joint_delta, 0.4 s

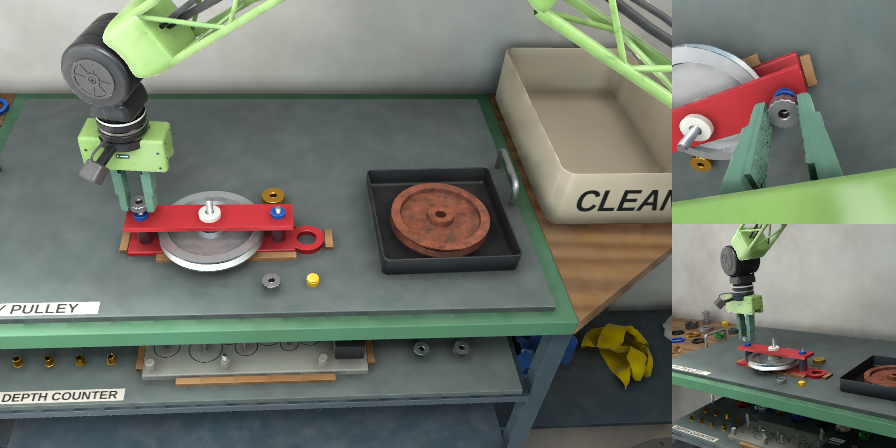R joints -8 58 69 0 54 -100, 1058 133 87, 0 0 -100, 95 31 0, 25. Torso joints 658. Camera 567 758 775, 21 -70 -68, -94 -33 4

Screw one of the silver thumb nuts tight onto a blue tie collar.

R500501500500499500475
